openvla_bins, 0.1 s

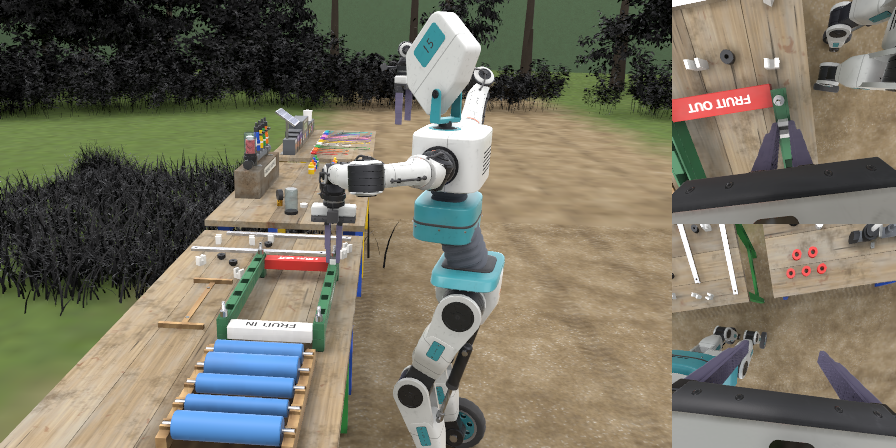R 260 -405 2327, -1 96 29, 36 -27 89, 128. L -9 103 1808, -2 96 30, 100 4 -8, 17. Base. Camera 721, 1 -96 -29

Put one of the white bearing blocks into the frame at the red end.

128 128 128 128 128 128 255 128 128 128 128 128 128 58 128 128 128
